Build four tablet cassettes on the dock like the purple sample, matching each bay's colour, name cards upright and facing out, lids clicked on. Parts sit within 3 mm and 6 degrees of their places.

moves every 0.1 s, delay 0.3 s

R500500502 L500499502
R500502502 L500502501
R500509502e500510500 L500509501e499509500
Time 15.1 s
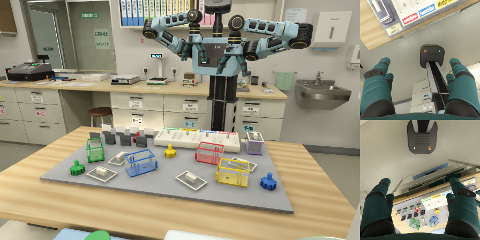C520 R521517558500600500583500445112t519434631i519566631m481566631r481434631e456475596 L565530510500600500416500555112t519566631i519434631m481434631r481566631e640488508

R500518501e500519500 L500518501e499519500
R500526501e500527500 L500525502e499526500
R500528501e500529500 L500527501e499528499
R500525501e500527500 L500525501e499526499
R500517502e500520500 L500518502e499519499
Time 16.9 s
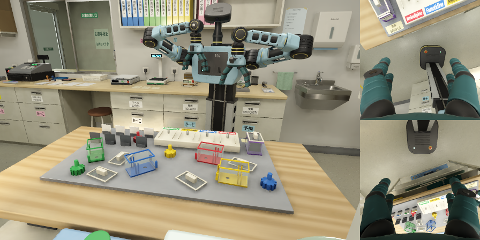C520 R524529549500600500587500451112t519434631i519566631m481566631r481434631e458487578 L572542504500600500412500548112t519566631i519434631m481434631r481566631e649500508

B535524574
B537525577
B538525578
B537525577
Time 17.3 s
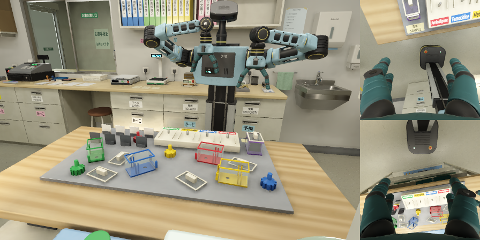C520 R536529528500600501594500466112t519434631i519566631m481566631r481434631e465487550 L591542492500600500406500533112t519566631i519434631m481434631r481566631e664501509

B535524574
B533523568
B530520562
B526517554
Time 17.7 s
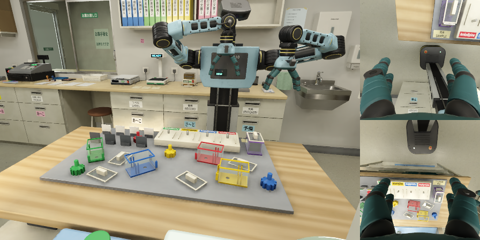C520 R558529504500600501599500489112t519434631i519566631m481566631r481434631e483487509 L619542481500600500401500510112t519566631i519434631m481434631r481566631e687501515

B521514544
B516510532
B510506521
hold
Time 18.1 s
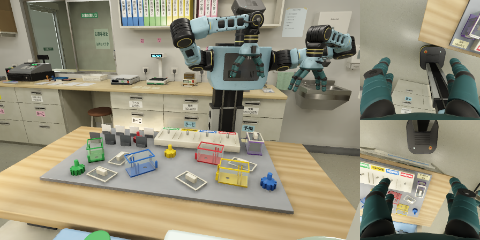C520 R580529489500600501600500508112t519434631i519566631m481566631r481434631e505487479 L644542478500600500400500491112t519566631i519434631m481434631r481566631e704501524

hold
hold
hold
hold
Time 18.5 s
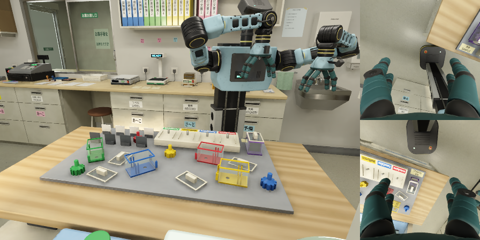C520 R588529484500600501599500515112t519434631i519566631m481566631r481434631e514487470 L653542478500600500401500485112t519566631i519434631m481434631r481566631e710500527

hold
hold
hold
hold
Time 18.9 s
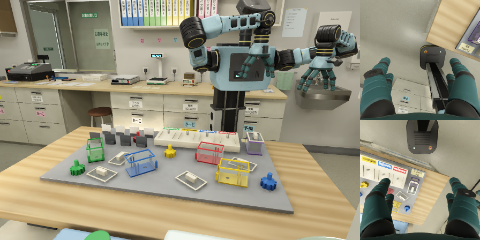C520 R588529485500600501599500515112t519434631i519566631m481566631r481434631e514487470 L653542478500600500401500485112t519566631i519434631m481434631r481566631e710501527

R493505496500497500500t500511500i500490500m500490500r500510500 L504499501
R486513487500493500500t500512500i500488500m500488500r500512500 L511500501
R473526474500486500500t500511500i500489500m500489500r500511500 L523500502
R460538461500479500500t500510499i500490499m500490499r500510499 L533500504
